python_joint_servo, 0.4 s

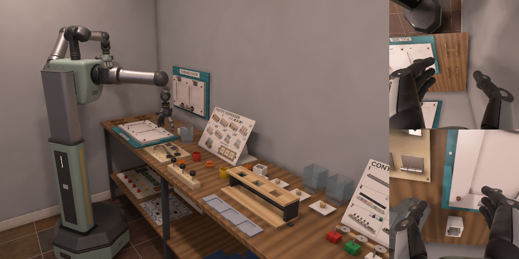R joints 87 83 -106 111 -72 -7 47, 390 -466 928, 0 1 -100, 34 94 1, 109, tips 0 -64 145, 23 61 147, 0 63 147, -23 60 147. L joints 140 18 -133 82 -76 49 12, 577 190 1272, -1 0 -100, 63 77 -1, 76, tips 0 48 145, 23 -46 147, 0 -46 146, -23 -46 147. Torso joints 823. Base. Camera -1442 -1523 1619, 86 39 -32, 41 -91 0
right.servo_j([1.525, 1.453, -1.845, 1.939, -1.264, -0.116, 0.813])
right.gripper.move(0.109)
right.move_thumb(0.000, -0.064, 0.145)
right.move_index(0.023, 0.061, 0.147)
right.move_middle(0.000, 0.063, 0.147)
right.move_ring(-0.023, 0.060, 0.147)
left.servo_j([2.436, 0.322, -2.320, 1.434, -1.326, 0.860, 0.213])
left.gripper.move(0.076)
left.move_thumb(0.000, 0.048, 0.145)
left.move_index(0.023, -0.046, 0.147)
left.move_middle(0.000, -0.046, 0.146)
left.move_ring(-0.023, -0.046, 0.147)
torso.move(0.823)
base.move(0.000, 0.000, 0.000)

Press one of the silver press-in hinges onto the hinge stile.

right.servo_j([1.507, 1.554, -1.841, 2.032, -1.261, -0.142, 0.547])
right.gripper.move(0.084)
right.move_thumb(0.000, -0.053, 0.145)
right.move_index(0.023, 0.043, 0.146)
right.move_middle(0.000, 0.046, 0.147)
right.move_ring(-0.023, 0.043, 0.146)
left.servo_j([2.436, 0.321, -2.320, 1.433, -1.325, 0.860, 0.212])
left.move_thumb(0.000, 0.048, 0.144)
